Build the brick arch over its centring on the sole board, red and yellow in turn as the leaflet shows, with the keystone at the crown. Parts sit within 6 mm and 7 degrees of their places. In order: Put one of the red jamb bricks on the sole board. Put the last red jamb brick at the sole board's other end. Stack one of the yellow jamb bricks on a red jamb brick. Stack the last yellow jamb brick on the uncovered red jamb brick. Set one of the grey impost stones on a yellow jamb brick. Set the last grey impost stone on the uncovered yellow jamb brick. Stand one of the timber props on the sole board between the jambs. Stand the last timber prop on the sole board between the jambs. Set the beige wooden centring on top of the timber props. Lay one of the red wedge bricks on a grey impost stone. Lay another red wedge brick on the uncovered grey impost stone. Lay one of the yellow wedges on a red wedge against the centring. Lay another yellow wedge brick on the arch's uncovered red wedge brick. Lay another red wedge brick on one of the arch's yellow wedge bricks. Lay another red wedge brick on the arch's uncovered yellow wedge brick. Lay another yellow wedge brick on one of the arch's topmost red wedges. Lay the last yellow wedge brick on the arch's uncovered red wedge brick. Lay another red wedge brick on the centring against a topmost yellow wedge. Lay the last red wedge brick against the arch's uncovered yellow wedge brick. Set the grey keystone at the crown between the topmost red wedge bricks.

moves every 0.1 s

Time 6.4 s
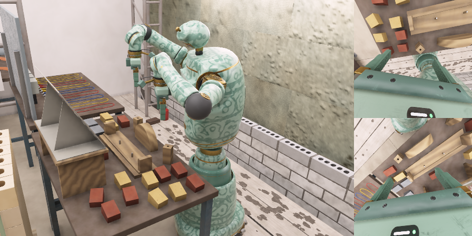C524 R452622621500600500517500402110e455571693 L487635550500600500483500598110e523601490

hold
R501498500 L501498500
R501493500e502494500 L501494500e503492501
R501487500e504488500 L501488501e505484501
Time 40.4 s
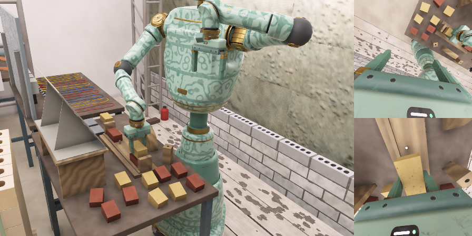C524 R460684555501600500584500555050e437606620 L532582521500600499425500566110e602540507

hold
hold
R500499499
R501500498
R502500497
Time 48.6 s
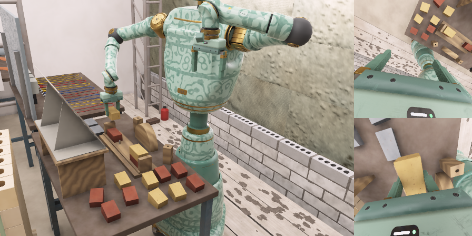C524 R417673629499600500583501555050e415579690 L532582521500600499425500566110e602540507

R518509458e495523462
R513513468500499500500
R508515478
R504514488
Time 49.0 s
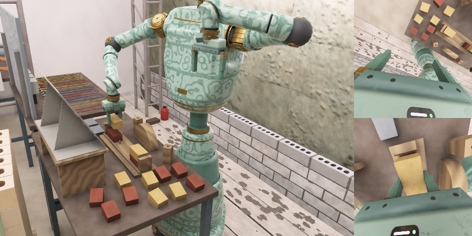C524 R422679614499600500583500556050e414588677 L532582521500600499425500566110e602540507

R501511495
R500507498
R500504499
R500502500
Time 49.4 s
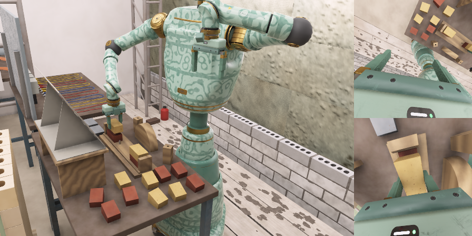C524 R422683613499600500583501556050e415591674 L532582521500600499425500566110e602540507

R500501500
R500500500
hold
hold
R500499501
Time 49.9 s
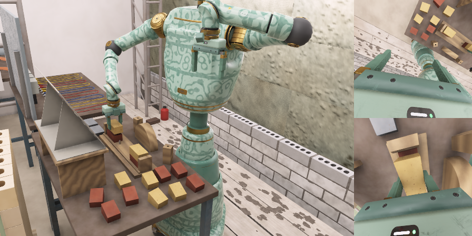C524 R422684613499600500583501556050e415591674 L532582521500600499425500566110e602540507

R499500502
R498501503
R497501503
R497501502
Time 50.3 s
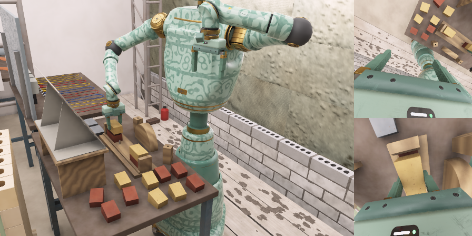C524 R421685614499600500583501556050e415591675 L532582521500600499425500566110e602540507

R498502502500501500500
R499503502
R499503502
R499502501499500500500
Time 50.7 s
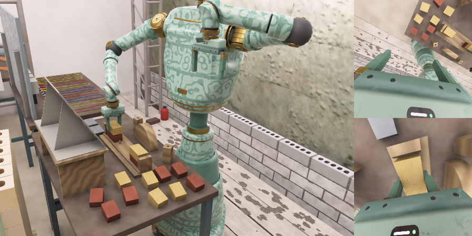C524 R421686615499600500584501555050e415592675 L532582521500600499425500566110e602540507

R500502500
R500503500500500500515
hold
R500501501
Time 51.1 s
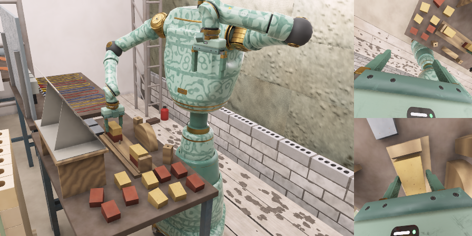C524 R420687614500600499584501555065e416592675 L532582521500600499425500566110e602540507

R500501501
hold
hold
hold
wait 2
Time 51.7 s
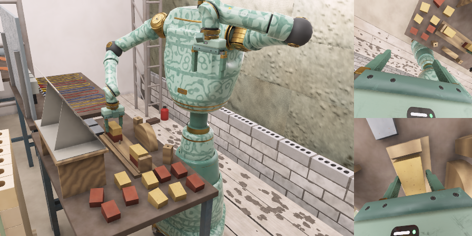C524 R420688615500600499584501555065e416592675 L532582521500600499425500566110e602540507

R500488500
R500476501
R496471504
R490474509
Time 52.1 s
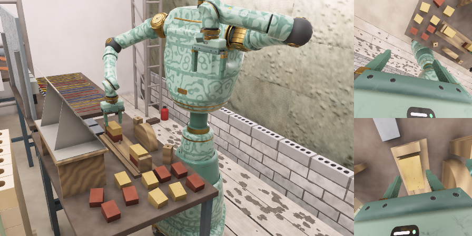C524 R419678616499600499584501555065e414588678 L532582521500600499425500566110e602540507

R482482516
R474492523500500499511
R468503528
R465510530
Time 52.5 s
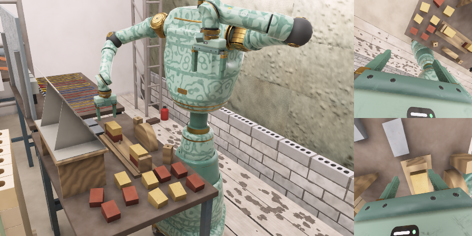C524 R408676626500600499583500555076e414581686 L532582521500600499425500566110e602540507

R465518528
R466525526
R472527520500499501500
R479525515
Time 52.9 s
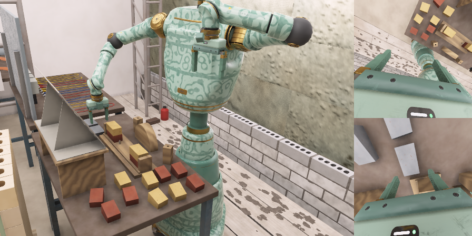C524 R394687637500600499583500556076e415583687 L532582521500600499425500566110e602540507

R486518509
R491512506
R495507503
R498504501
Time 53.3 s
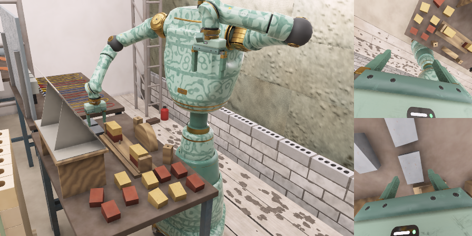C524 R391692639500600499583501556076e416586685 L532582521500600499425500566110e602540507

hold
hold
hold
R499512501
R499523501501501500500
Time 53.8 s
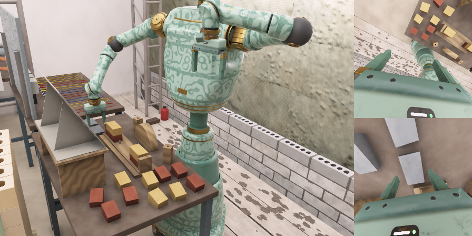C524 R390694639499600499583501556076e416588684 L532582521500600499425500566110e602540507

R500525500
R500521499
R500515500
R500508501500500501475
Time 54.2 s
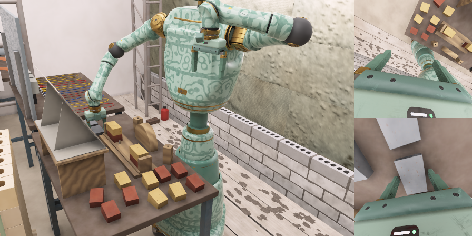C524 R390704639500600500583500555076e418595679 L532582521500600499425500566110e602540507

R500503501
R500501500
R500501500
hold
R500501500500500500493
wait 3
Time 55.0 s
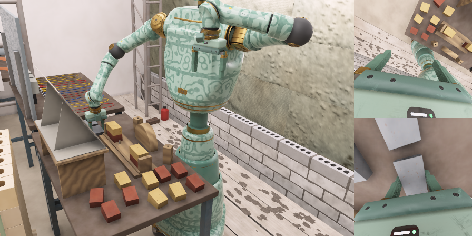C524 R390704639499600500584500555058e418595678 L532582521500600499425500566110e602540507

R500489499499500500500
R500476499499499500500
R499461500
R501451499
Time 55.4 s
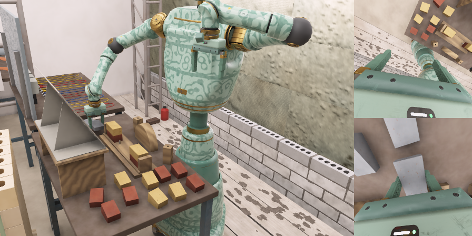C524 R390692639499600499583501556058e416589683 L532582521500600499425500566110e602540507

R506447494
R513451488
R522465476500500499500e495485501
R530478465
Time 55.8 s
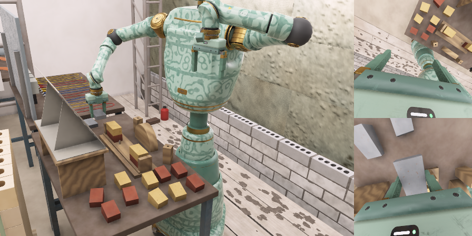C524 R397675631499600499583501556058e415578689 L532582522500600499425500566110e602540507

R535487459
R537492457
R538495457
R537496457
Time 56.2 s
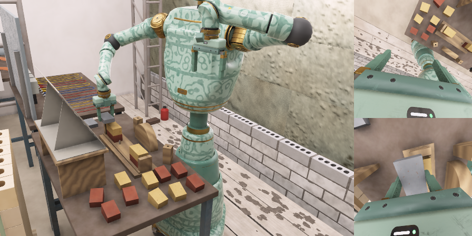C524 R413672613500600499583501556058e413584679 L532582521500600499425500566110e602540507

R536497457
R536499458
R536499458499500499500
R537499458
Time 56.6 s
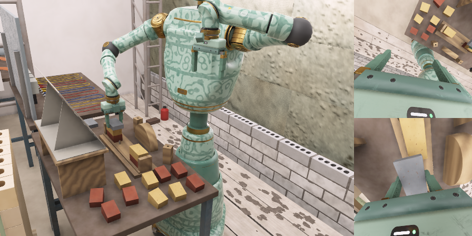C524 R428672594501600499583500555058e413591663 L532582521500600499425500566110e602540507

R537499458
R536499458
R536499458
R537500458
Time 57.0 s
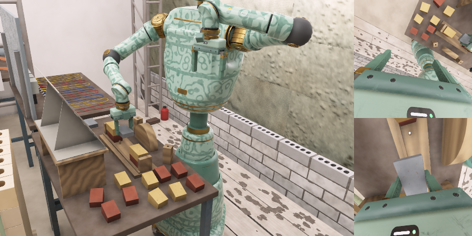C524 R443673575501600499583500555058e418598643 L532582521500600499425500566110e602540507

R536501459
R534502461
R529502467
R523502474
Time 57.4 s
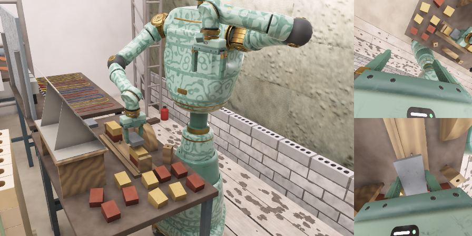C524 R456674559501600499583500555058e428601625 L532582521500600499425500566110e602540507

R517502481
R512502486
R508501491
R506500494
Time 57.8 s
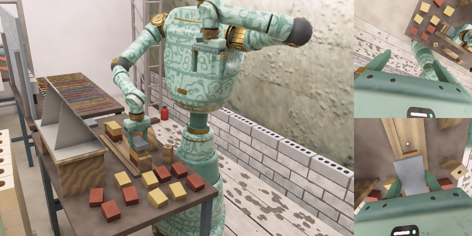C524 R461675553501600499583500555058e433602618 L532582521500600499425500566110e602540507

R503500497
R502500499
R501499499
hold
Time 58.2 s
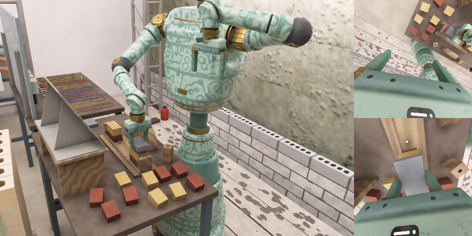C524 R462676552501600499583500555058e435602617 L532582521500600499425500566110e602540507

hold
hold
R500500501500501501500
R500502501501501501500
R500504501
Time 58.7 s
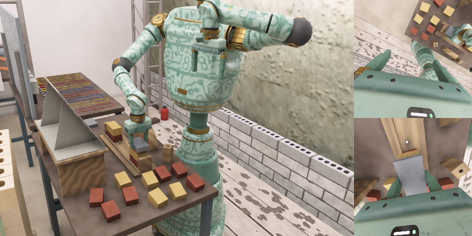C524 R462676552500600499584500555058e435603617 L532582521500600499425500566110e602540507

R499504501
R499504501500500501500
R500504501
R501504501
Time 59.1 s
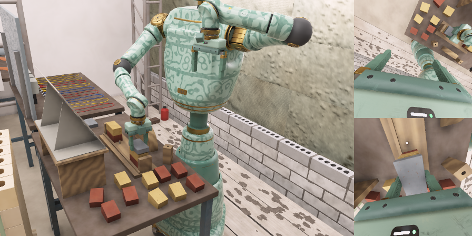C524 R462679552499600500584501555058e436603617 L532582521500600499425500566110e602540507

R500503500
R500503500500500500515
hold
hold
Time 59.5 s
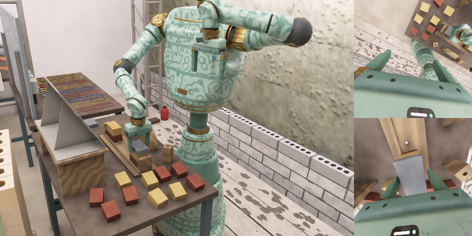C524 R462680552499600500584501555073e437604617 L532582521500600499425500566110e602540507

hold
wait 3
R500487501
R498474503e487486500
R489469513
